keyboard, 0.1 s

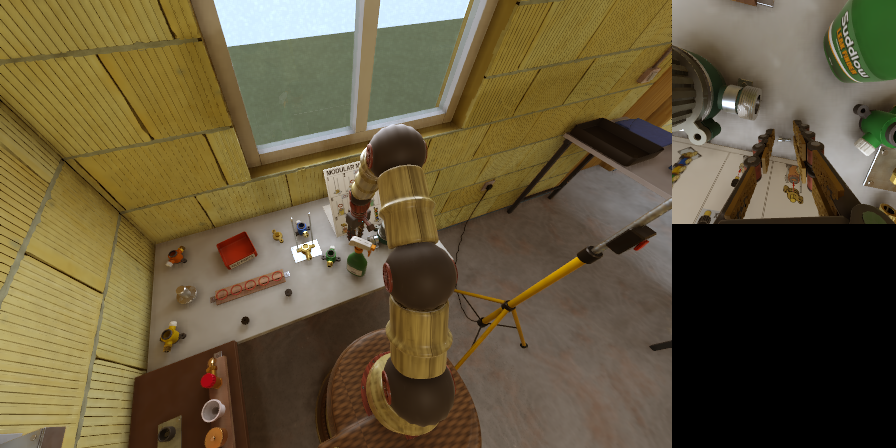R 91 917 631, 0 100 1, -81 1 -59, 30. Base. Camera 943, 0 79 61, 100 0 0

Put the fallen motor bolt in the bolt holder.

> r2 w1 q7 x12
